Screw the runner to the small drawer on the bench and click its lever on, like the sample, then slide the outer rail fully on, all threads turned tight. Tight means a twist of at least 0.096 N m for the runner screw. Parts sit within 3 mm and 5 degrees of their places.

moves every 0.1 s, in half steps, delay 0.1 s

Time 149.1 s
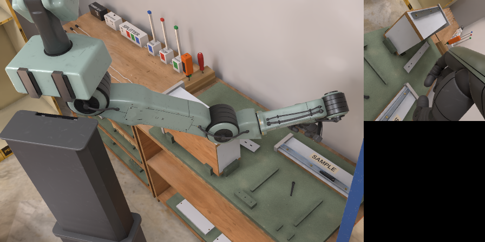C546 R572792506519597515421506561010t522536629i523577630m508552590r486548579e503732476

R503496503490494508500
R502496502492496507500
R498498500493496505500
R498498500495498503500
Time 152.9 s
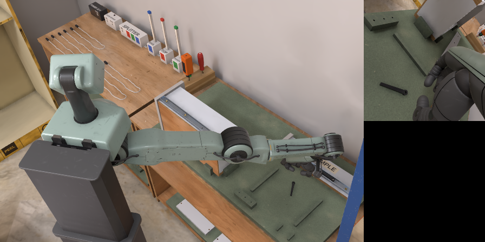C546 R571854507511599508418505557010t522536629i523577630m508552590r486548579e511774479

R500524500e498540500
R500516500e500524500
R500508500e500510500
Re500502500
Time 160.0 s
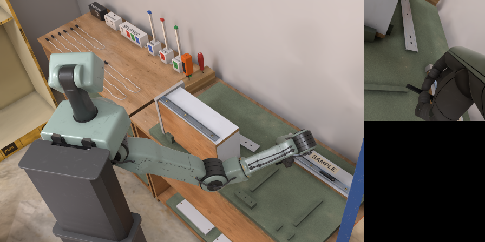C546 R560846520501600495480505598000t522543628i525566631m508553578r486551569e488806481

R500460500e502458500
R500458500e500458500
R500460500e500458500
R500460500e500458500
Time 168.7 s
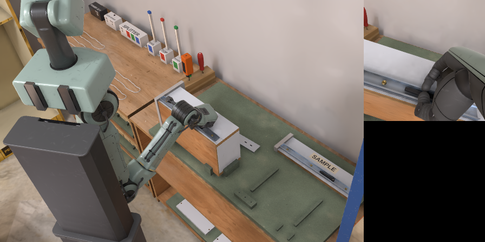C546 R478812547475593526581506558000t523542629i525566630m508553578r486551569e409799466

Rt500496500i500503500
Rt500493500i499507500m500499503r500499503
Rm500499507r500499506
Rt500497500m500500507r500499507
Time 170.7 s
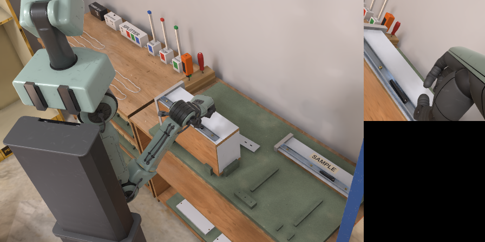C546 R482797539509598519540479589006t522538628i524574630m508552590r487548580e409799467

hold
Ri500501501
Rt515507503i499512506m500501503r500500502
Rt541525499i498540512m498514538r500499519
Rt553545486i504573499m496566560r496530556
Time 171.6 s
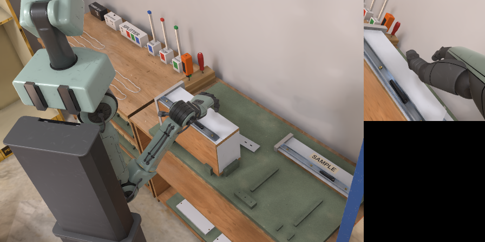C546 R482797539509598519541479589038t582613595i531667621m505674631r478651635e409799467

Rt495500501i497486513m500490509r500511490
Rt496483513i489453531m499442526r501478514
Rt487466517i489417530m500393501r504415517
Rt474454510i495413515m502397459r508386476
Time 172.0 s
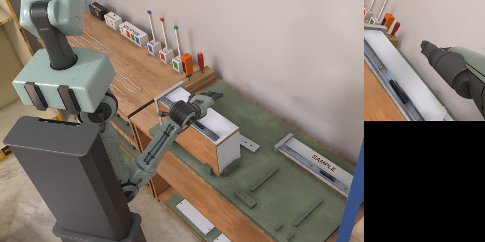C546 R482797539509598519541479589006t569612599i525637644m505637649r479651634e409799467

Rt463449498i500440499m503441444r507417443
Ri502470495r504470447
Rt484481495i501489497
Rt494496495m501499494r500500492
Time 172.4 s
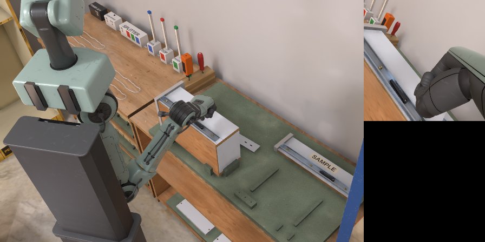C546 R482797539509598519541479589000t532556602i523561650m507553595r486548585e409799467

R500502502t498498496
R495518505t498499497i500498499
R492534507m500500499
R492540508500502500500i500501500
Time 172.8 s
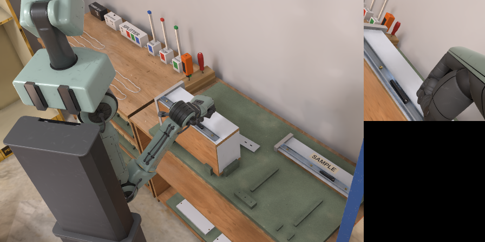C546 R482799539509598519541479589000t528553597i523556648m508552590r486548580e407799465

R494538507i500499500
R497530503
R498522502i500499500
R500516500i500501500
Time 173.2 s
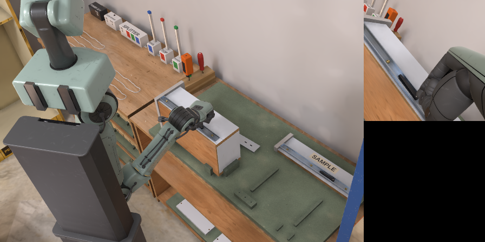C546 R481807541509598518541480589000t528553597i523556649m508552590r486548580e402798463

R500512500
R500514500
R500516500i499503501
R500522500
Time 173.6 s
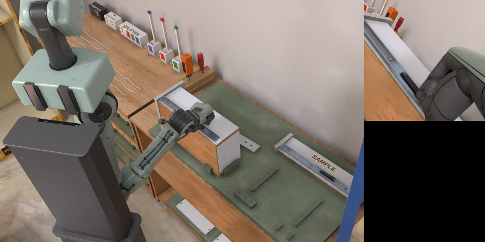C546 R481808541509598520541478588000t527552597i523556648m508552590r486548580e402798462

R500526500
R500530500
R500534500i499504501
R500538500495500503500
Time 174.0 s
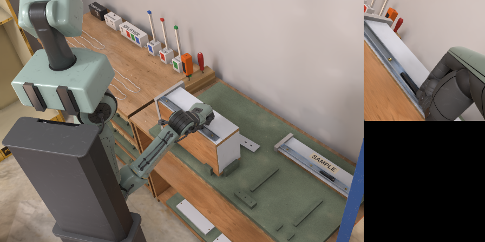C546 R481808541510597521541477588000t527552597i523556648m508552590r486548580e401798462

R502542500
Ri499505502
R502540502
R502534502
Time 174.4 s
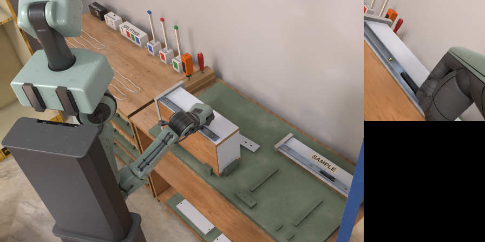C546 R481808541510597522541476588000t527552597i523557649m508552590r486548580e401798462

R502526502
R502518502
R502510500i499503501
R500500500
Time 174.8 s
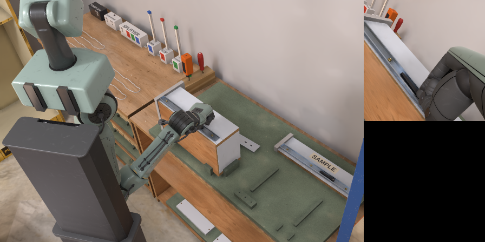C546 R481808541509598520541478588000t528553597i523557649m508552590r486548580e402798462

R502488500i499503501
R505470497
R508454492i500499500
R508452492i500498499
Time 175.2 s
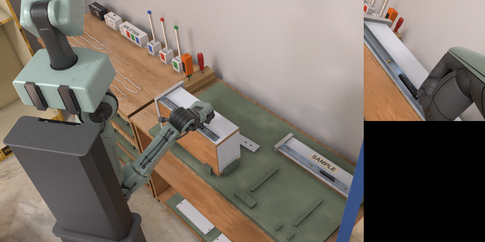C546 R481803540508598519541479589000t528553597i523560650m508552590r486548580e405799465

R506460493
R503478497
hold
hold
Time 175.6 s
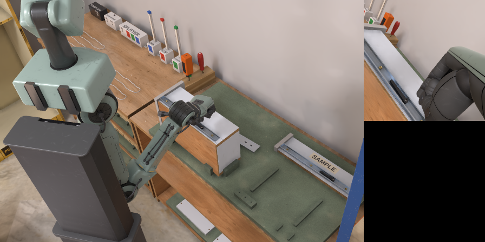C546 R482796539509598519542479589000t528553597i523558649m508552590r486548580e409799467

hold
R512502519493504505500
R525502543488508508500
R537502564483512513500
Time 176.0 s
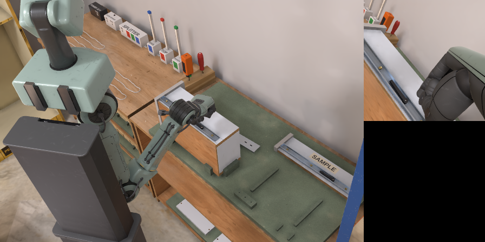C546 R484797541507599515544483588000t528553597i523558649m508552590r486548580e416799471

R543502573479516514500
R544500577476518515500
R544502579476518515500
R544504579476518515500
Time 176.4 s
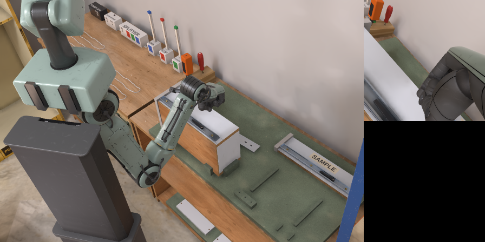C546 R493797557496600498555504583000t528553597i523558649m508552590r486548580e436794489

R542510577476518515500
R541516573476516515500
R532534560478516516500
R520554549478516516500
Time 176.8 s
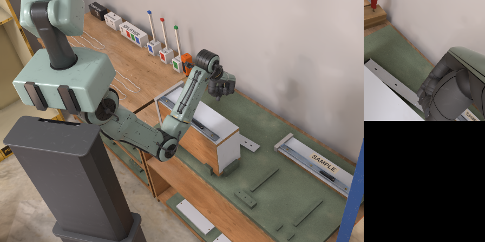C546 R502800572481596481563527573000t528553597i523558649m508552590r486548580e449784507

R508574537480514516500
R500586520484510515500
R492594508487508513500
R489596504489508512500
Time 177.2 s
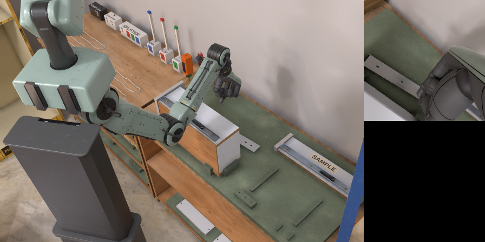C546 R502816579466589469565546561000t528553597i523558649m508552590r486548580e452779514

R487592501492508510500
R488588497494504507500
R491582494498502502500
R492578492
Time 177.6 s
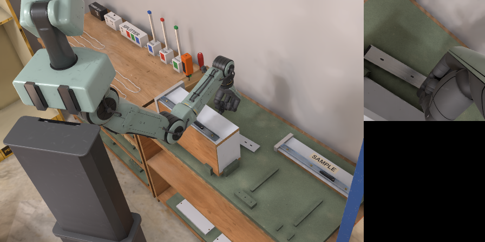C546 R500836579458584464563555555000t528553597i523558649m508552590r486548580e451780514

R492570492
R493556494
R497536497
R498516498
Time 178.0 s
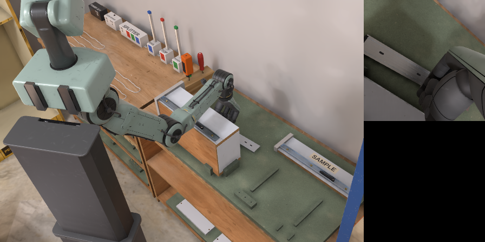C546 R498850578459584465564554554000t528553597i523558649m508552590r486548580e450781512

hold
R500500500500500500500
R500500500
hold
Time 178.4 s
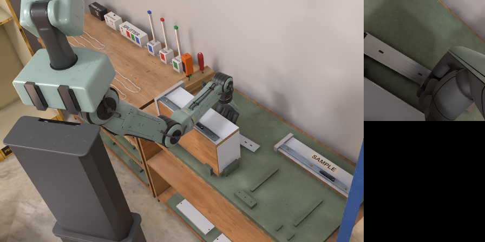C546 R498851578459584465564554554000t528553597i523558649m508552590r486548580e450781512

R498512500
R496534501
R496546501502500498500
R498544502
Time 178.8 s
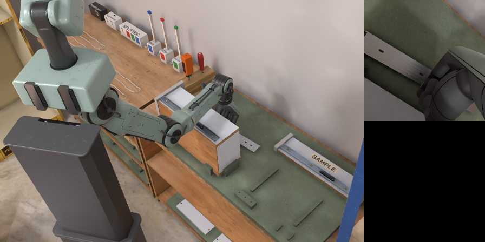C546 R498857578459584465564554555000t528553597i523558649m508552590r486548580e450781512

R502536502
R508526508503500497500
R514514511503500495500
R519504516503500495500
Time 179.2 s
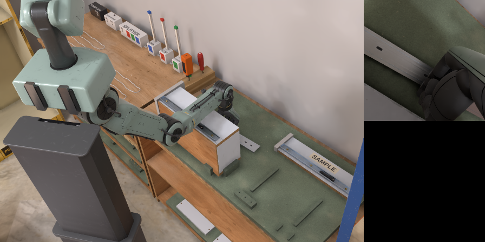C546 R499863579460585466565552555000t528553597i523557648m508552590r486548580e451780514

R522500519505500495500i499504502
R524500520505500495500
R524500520505500495500i499503501
R522500519506500493500i500501500
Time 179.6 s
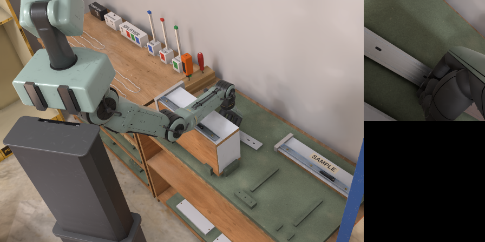C546 R504863583463588469566548557000t528553597i523558649m508552590r486548580e454776517

R522500519506502493500
R522500521505500495500i499503501
R522498521506500493500i499505502
R522498519506500491500
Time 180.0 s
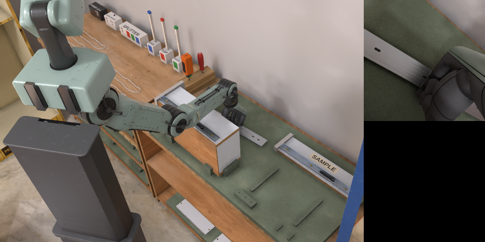C546 R509863587467590472568543559000t528553597i523557649m508552590r486548580e457773520

R520500519508500492500i500502501
R520500519508500490500i500501500
R520500519508500490500
R522500519508500490500i500499500
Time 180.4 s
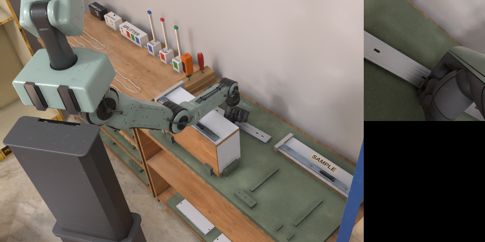C546 R514863592473594477571535561000t528553597i523556648m508552590r486548580e457772521

R522500519510500490500i500501500
R522500519510500490500
R521500517508500490500i500499500
R519498516508500490500i499502501
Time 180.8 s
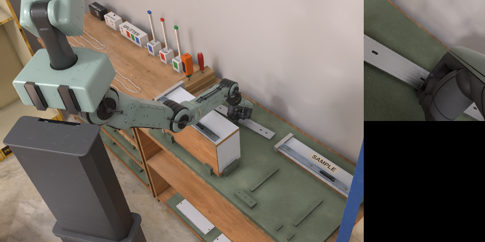C546 R519863596480597484573525563000t528553597i524555647m508552590r486548580e458771521

R513492513506500491500i500499500
R505474505503502495500i500501500
R498456500503502497500
R495444495503500497500
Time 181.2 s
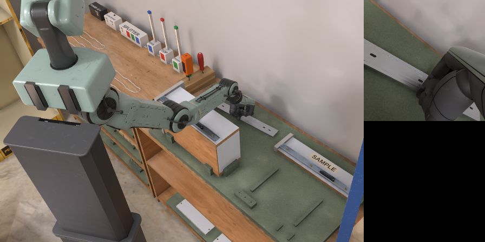C546 R522859598486598488575519563000t527552597i523556648m508552590r486548580e456774519

R495446495503498497500i500502501
R497458497502500498500
R498474500
hold
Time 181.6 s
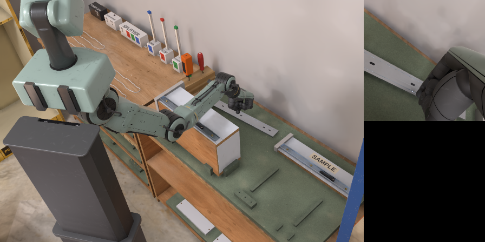C546 R521848598488599490576515564000t527552597i524557649m508552590r486548580e452778515

hold
hold
hold
Rt500501502i499504501
Rt499500517i497520504
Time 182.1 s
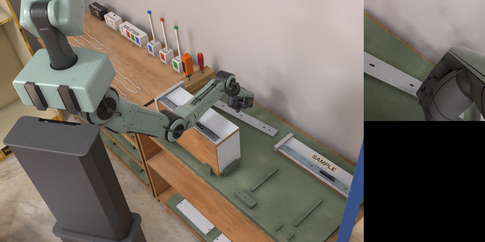C546 R521848598488599490575516564000t528552597i524557649m508552590r486548580e453778516

Rt496481543i496544504
Rt492448548i496556500
Rt494438529i499543497
hold
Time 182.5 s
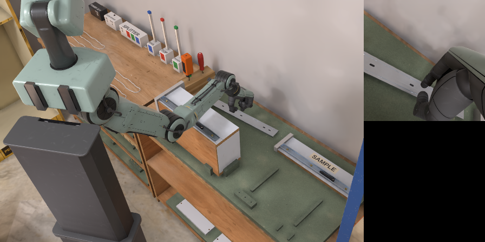C546 R521848598488599490575516564057t520506650i519612652m508552590r486548580e453778516

Rt500483498i501514496
Rt500495499i500511497
Rt500497499
hold
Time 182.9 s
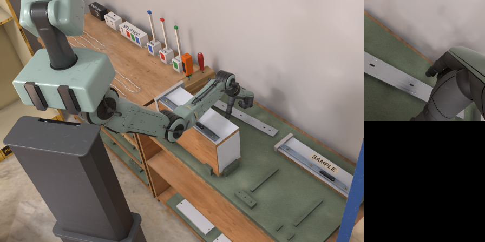C546 R521848598488599490575516564080t520488648i520622649m508552590r486548580e453778516

Rt500505501i500498501
R505510505503496497500t500509501i500493501
R511522513505490495500t499511501i499491501
R515530518508488493500t499511500i499491500
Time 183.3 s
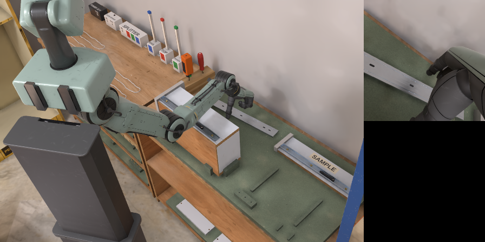C546 R522849599489599491574514565072t520495649i520618650m508552590r486548580e453777516

R516532520508488492500t500510500i500491500
R514530520508490492500t500510500i500490500
R511522517508492493500t500509498i500490498
R505514507505494497500t500510491i500490492
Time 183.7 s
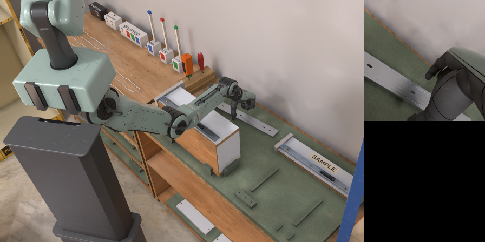C546 R526857603496600496568506573049t519510648i519603649m508552590r486548580e456774518

R502504502t502511483i501490487
Rt502508485i501496492
Ri501496492
Rt499501498i501498496
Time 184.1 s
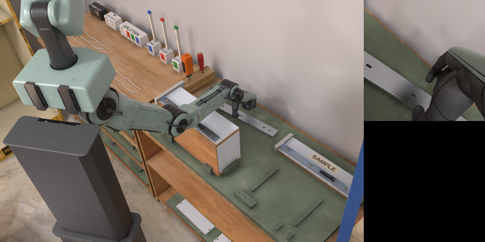C546 R526857604496600496568505573033t522521632i520594638m508552590r486548580e457774518

Rt500500499i501499496
Ri500499498
hold
hold
R500516500
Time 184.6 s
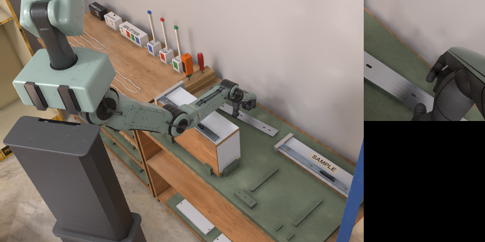C546 R526857604496600497568505573031t522522630i521591633m508552590r486548580e456774518

R500532500498502498500
R500536500
R498532500500500500500
R500526500
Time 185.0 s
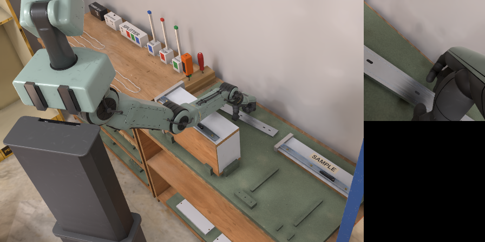C546 R526864604497600496568505573031t522522630i521591633m508552590r486548580e459771521

R500522500
R500512500
Ri500501500
hold
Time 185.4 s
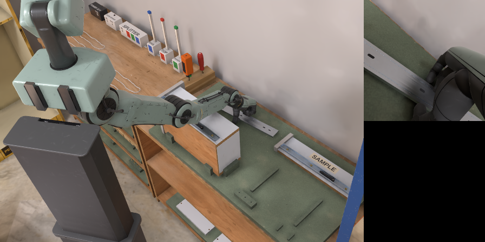C546 R526867604497600496568505573031t522522630i522590632m508552590r486548580e461768523

Rt500501498i500499498
Rt501505498i501496499
Ri501495499
Ri501495500
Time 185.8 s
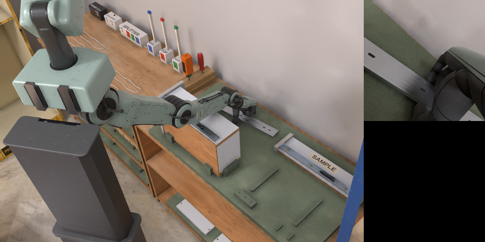C546 R526867604497600496568505573026t522525629i522588630m508552590r486548580e461768523

Rt500502500i499500500
Rt500503499i500497499m500500499r500500499
Rt500510498i501490497m500500497r500500497
Rt501516495i503483494m500499496r500500496
Rt501517495i503483493m500500496r500500496
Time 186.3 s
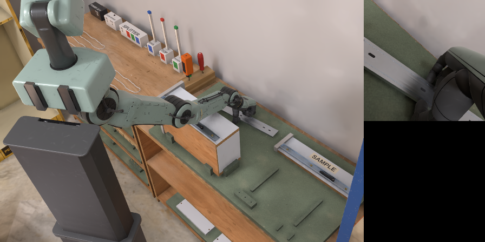C546 R526867604497600496568505573023t522527628i522586630m508552588r486548578e461768523

Rt501519494i503482493m500500496r500500497
Rt502519494m500500496r500500497
Rm500500496r500501497
Rm500500496r500501497
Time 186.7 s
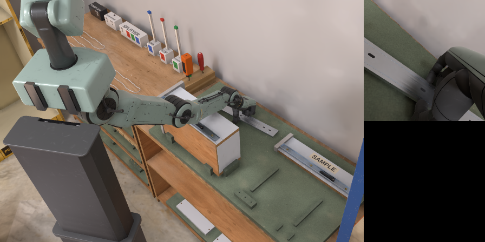C546 R526867604497600496568505573022t522527629i522586630m508552582r486548573e461768523

R500500500m500500496r500501497
R500492500
R500480500m500501497r500501497
R500466502
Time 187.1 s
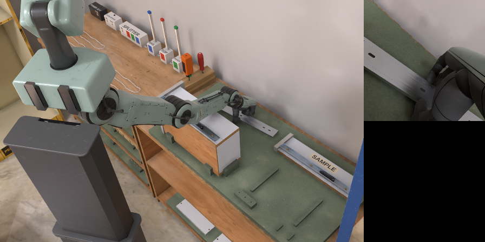C546 R526866603496600496568506573023t523527629i522585630m508552578r486550570e459770522

R500458502
R500454500m500501499r500501499
R500454500
R500462500
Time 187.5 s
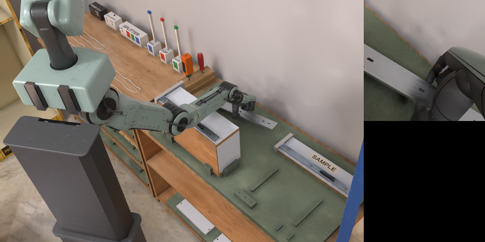C546 R526856604497600496568505573023t523527630i522585630m508554575r486551568e456775518

R500468500
R500480500
hold
hold
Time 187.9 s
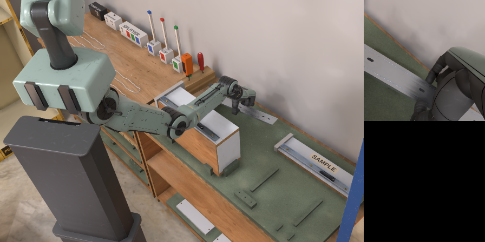C546 R526852604497600496568505573023t523527630i522585630m508554575r486551568e455776517

hold
R509484488
R521470472
R540476448
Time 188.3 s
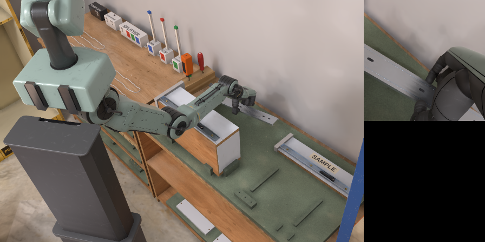C546 R527850602497600496568505573023t523527630i522585630m508554575r486551568e455777515

R557490427
R565498418
R566498416
R565498418
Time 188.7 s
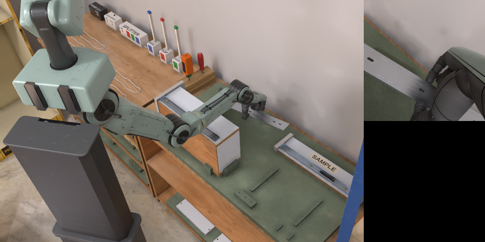C546 R539848586497600496568505573023t523527630i522585630m508554575r486551568e460779507

R563498418
R563496418
R565496418
R565496418t500519492
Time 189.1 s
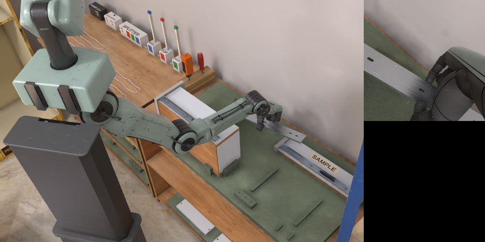C546 R553848568497600496568505573023t523527630i522585630m508554575r486551568e466778499

R565496418
R563498418
R563496418
R563496418
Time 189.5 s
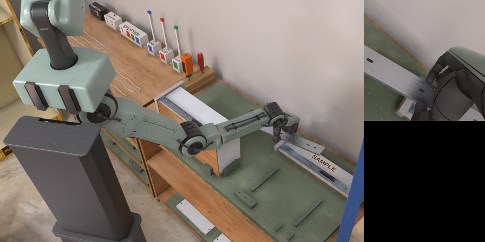C546 R567848549497600496568505573023t522527630i522585630m508554575r486551568e475773493

R563496418498502500500
R558496415500508500500
R548496412500516500500
R526498418500528500500
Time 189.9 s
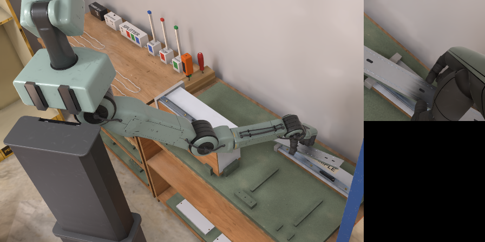C546 R581848530496600496571505570023t522527630i522585630m508554575r486551568e484767486

R503498429500538500500
R484500443500542500500
R475500454500546500500
R470502459502546500500
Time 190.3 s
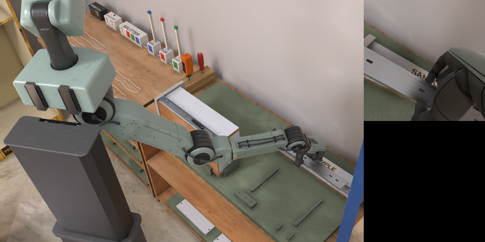C546 R581848516495600499588505547023t522527630i522585630m508554575r486551568e475777481

R472502461502546500500
R473502463500546502500
R476500470500546502500
R479500477500544500500
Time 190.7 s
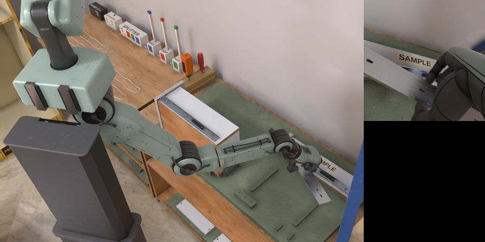C546 R575849506494600502599506510023t522527630i522585630m508554575r486551568e464784479

R482500482502544500500
R485500486502546500500
R488500491500546500500
R486502491500546500500
